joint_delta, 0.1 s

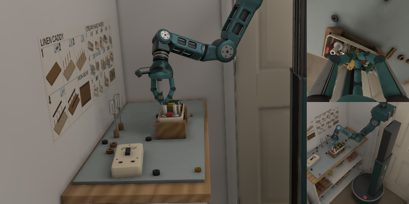R joints -19 23 90 36 -93 122, 486 204 134, 1 0 -100, -9 -100 0, 5, tips 0 -12 153, 8 4 150, -10 6 152. Torso joints 839. Base. Camera 333 1718 527, 12 -96 -25, -99 -10 -8

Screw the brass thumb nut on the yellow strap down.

R464452564338635788503t500499500i504502503m500500500 B500500500
